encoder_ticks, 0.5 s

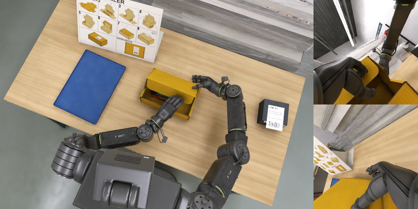R joints 51 21 -57 41 119 -59 28, 603 -61 916, -34 93 -13, 74 18 -65, 81, tips 12 -11 103, 18 90 104, 4 89 105, -11 90 102, -25 81 89. L joints 8 22 -57 108 -68 -37 85, 463 -33 941, 74 -30 -60, -55 23 -80, 44, tips 13 -11 105, 18 -67 105, 4 -67 105, -10 -64 103, -23 -70 92. Torso joints 808. Base. Camera 95 -60 2165, 26 9 -96, 37 -93 1
2631,2282,1395,2514,3404,1381,2361,81,12,-11,103,18,90,104,4,89,105,-11,90,102,-25,81,89,2134,2295,1397,3279,1273,1627,3012,44,13,-11,105,18,-67,105,4,-67,105,-10,-64,103,-23,-70,92,808,0,0,2048

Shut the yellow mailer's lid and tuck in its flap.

2562,2337,1415,2640,3426,1498,2246,81,11,-10,103,18,90,104,4,89,105,-10,90,102,-25,73,92,2121,2305,1371,3299,1408,1580,2900,44,13,-11,104,18,-67,105,4,-67,105,-12,-67,102,-23,-70,92,808,0,0,2048
